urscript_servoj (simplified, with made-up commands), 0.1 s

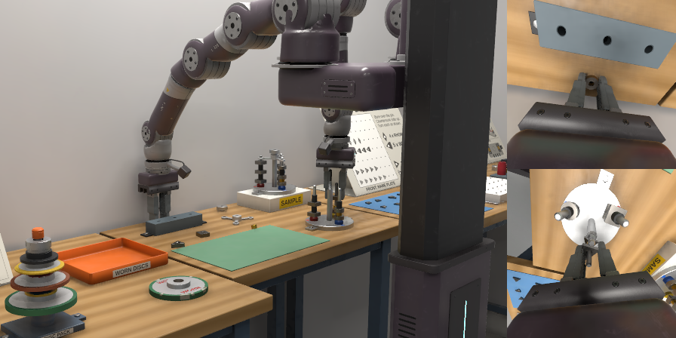R joints -4 22 92 70 1 -5 63, 266 -174 74, 0 0 -100, 87 50 0, 26. L joints -2 100 3 37 1 40 2, 567 168 15, 1 -1 -100, 0 100 -1, 24. Torso joints 948. Base. Camera -811 1201 446, 70 -70 -17, -71 -71 0
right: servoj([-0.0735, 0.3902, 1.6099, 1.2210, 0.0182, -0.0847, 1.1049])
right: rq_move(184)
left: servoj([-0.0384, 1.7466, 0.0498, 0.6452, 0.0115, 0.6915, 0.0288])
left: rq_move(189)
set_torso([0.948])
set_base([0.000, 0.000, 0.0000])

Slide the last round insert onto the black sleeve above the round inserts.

right: servoj([-0.0700, 0.4873, 1.5613, 1.2096, 0.0099, -0.1266, 1.1088])
right: rq_move(255)
left: servoj([-0.0370, 1.7483, 0.0473, 0.6425, 0.0115, 0.6969, 0.0277])
left: rq_move(216)
